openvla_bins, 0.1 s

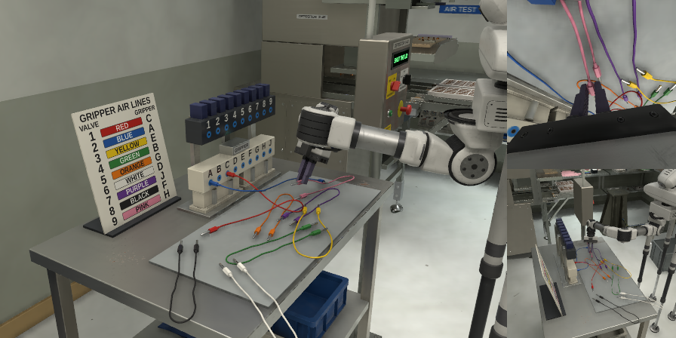R 158 33 1563, -33 94 10, 62 30 -73, 13. Base. Camera 652, 0 -93 -35

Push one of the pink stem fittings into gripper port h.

127 109 124 129 136 131 0 128 128 128
